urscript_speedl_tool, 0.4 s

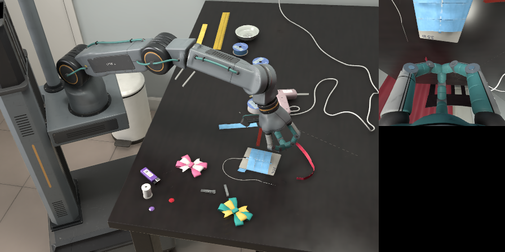R 200 1045 1045, 31 94 -15, 69 -12 71, 0, tips 0 -6 134, 5 3 135, -7 4 134. Camera 1878, -6 66 74, 100 9 0

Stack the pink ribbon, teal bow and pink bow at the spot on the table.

speedl(in_tool([-0.001, 0.000, -0.001, 0.00, 0.00, 0.00]), a=5)
rq_move(255)
set_thumb([0.000, 0.000, 0.000])
set_index([0.000, 0.000, 0.000])
set_middle([0.000, 0.000, 0.000])
